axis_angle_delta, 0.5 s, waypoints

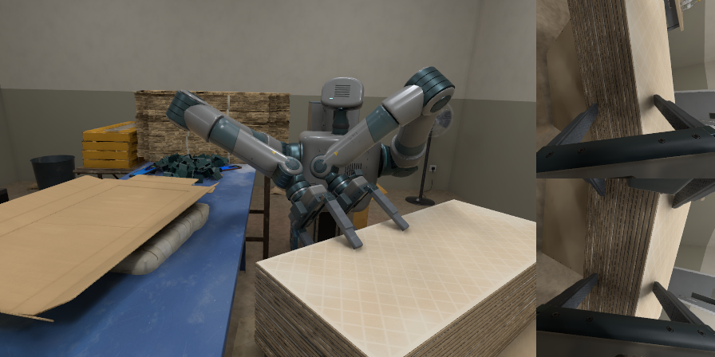R 619 -105 96, 65 45 -61, 50 35 80, 128. L 519 37 97, 57 57 -60, 50 34 80, 128. Camera 1285 -273 465, -96 0 -27, -1 100 2

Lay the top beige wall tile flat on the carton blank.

right position: -3.6 -4.7 -1.2; rotation: 0.00 0.88 -0.48 1.0
left position: -3.6 -4.6 -0.7; rotation: -0.47 0.88 -0.09 1.2
